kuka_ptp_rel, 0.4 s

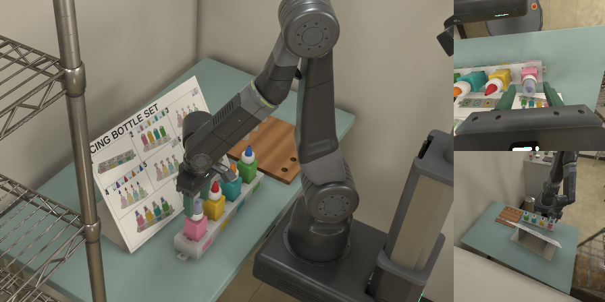R joints -35 21 120 0 38 36, 340 114 150, 0 0 -100, 2 100 0, 58. Torso joints 487. Base. Camera -210 1024 1242, 35 -67 -65, -86 -51 6

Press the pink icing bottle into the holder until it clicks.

PTP_REL {A1 0.02, A2 3.57, A3 0.94, A4 0.00, A5 -4.50, A6 -0.02}
